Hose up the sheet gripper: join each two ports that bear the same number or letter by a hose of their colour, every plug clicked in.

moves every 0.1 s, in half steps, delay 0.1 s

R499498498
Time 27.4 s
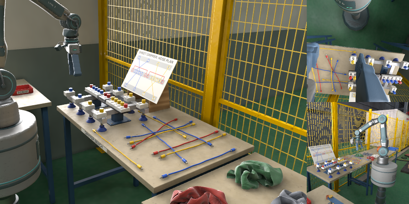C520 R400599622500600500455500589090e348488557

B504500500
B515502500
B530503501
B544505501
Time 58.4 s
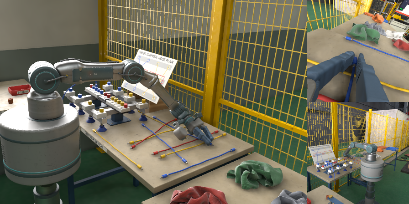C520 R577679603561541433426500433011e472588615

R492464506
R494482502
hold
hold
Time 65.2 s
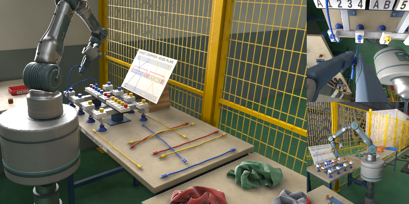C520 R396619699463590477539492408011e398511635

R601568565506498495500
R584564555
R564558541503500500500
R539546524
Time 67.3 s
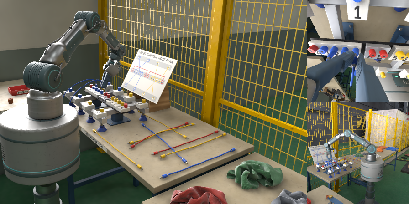C520 R422645716465591480540495408011e414536653

R499508498
R499508498
R500510497
hold
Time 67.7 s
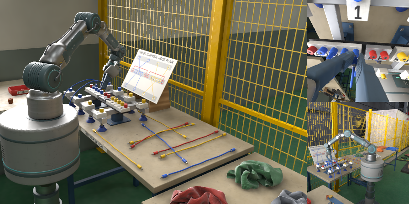C520 R421647716465591480540495408011e414538654

hold
hold
hold
R499506496
R500512497
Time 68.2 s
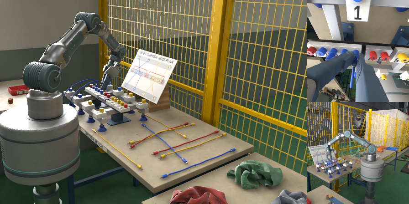C520 R421647716465591480540495408011e414538654

R500518497
R500524497500500497500
R499528498
R499534498
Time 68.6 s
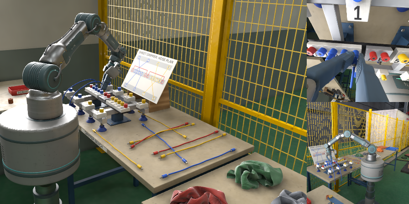C520 R421648716464591480540496408011e414539654

hold
R499532496
hold
hold
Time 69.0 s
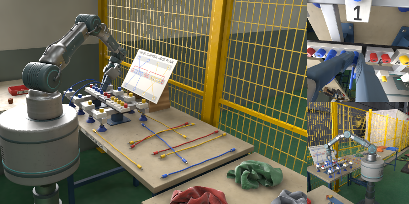C520 R421650716464591480540496409012e415540655

R498510497
R498500497
R498494497
R498490497
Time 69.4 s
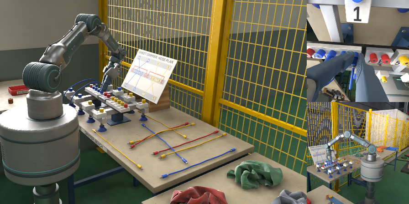C520 R422650716465591480540496409011e414540655

R498488497
hold
hold
R499488496501500502510
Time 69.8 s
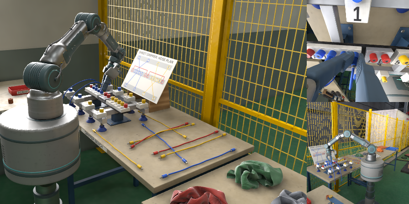C520 R422650716466592480540495408011e414538654

R499490496501500502509
hold
hold
hold
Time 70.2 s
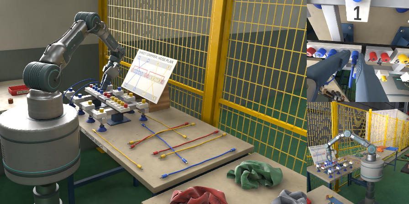C520 R421648716466592481540496408021e414537654

R501498494
R509486496500500500504
R522466504
R545448495492506499500
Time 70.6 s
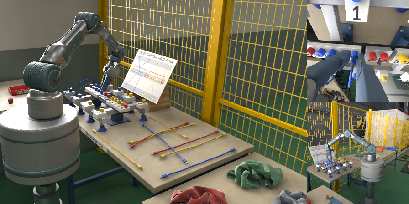C520 R422648716465592481540496408022e414537653

R567438467476522498500
R579444428459540495500
R576456396445556492500
R565474377437564488500
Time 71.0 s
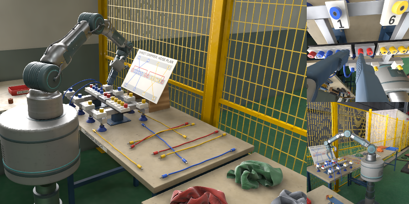C520 R434637711464589473527482405024e420538651

R559484369434568483500
R555492367435566478500
R554500365439564473500
R552506364442562468500
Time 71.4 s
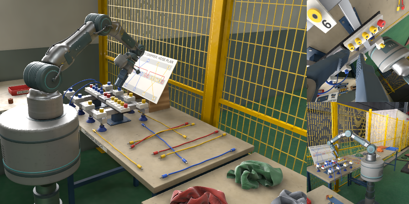C520 R447634687456578455481443420024e429538645

R554510365445560465500
R553518368449558460500
R554526370456556455500
R553534371461554452500
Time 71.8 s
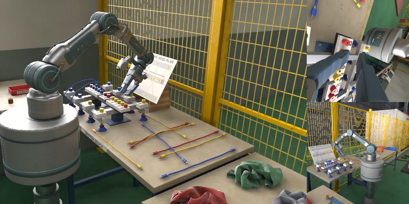C520 R459636661453571447439431462024e438535637

R554540373464552450500
R553546375468552449500
R556550379471552447500
R555552381476552446500
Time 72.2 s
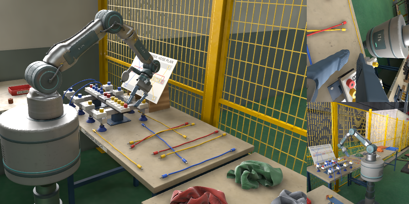C520 R470644636457573447412452506024e445532626

R554554383479550446500
R547548395483546453500
R539540413488538459500
R525526443493524473500
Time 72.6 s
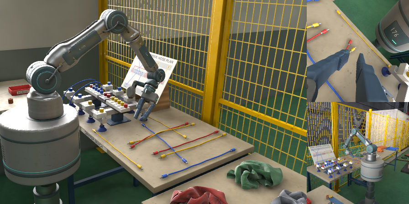C520 R481655614465579450411487543024e452530615

R512512472497510485500
hold
hold
R497498500
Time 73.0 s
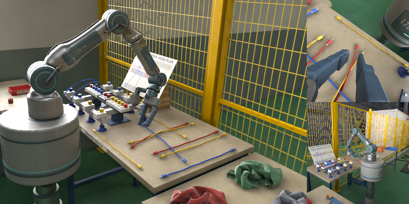C520 R485658607469581451415500553024e453530611

R497498500500500500500
hold
R487508485489500508500
R468528459470500519500
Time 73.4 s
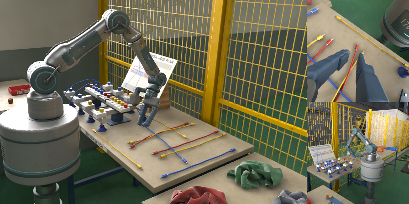C520 R485658607469581451415500553024e453530611

R451548439452500532500
R447558430439498539500
R456560443445498532500
R473560465465498520500
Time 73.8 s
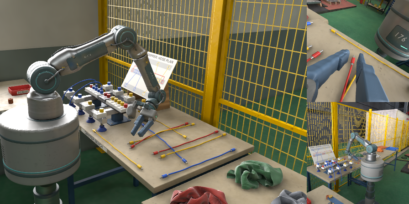C520 R476668595454551427415499553024e462548617

R487550485486498508500
R495538494
R499524498
R498514501
